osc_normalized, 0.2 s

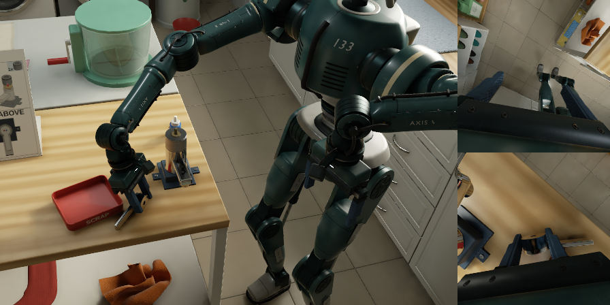R 561 -105 25, -20 27 -94, 81 59 -1, 43. L 346 305 287, 0 0 -100, 0 -100 0, 110. Base. Camera 950 747 1023, -46 -59 -66, -82 56 7

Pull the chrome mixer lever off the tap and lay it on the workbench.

[0.000, 0.000, 0.025, 0.000, 0.000, 0.000, 0.44, 0.000, 0.000, 0.000, 0.000, 0.000, 0.000, -1.00, 0.000, 0.000, 0.000]
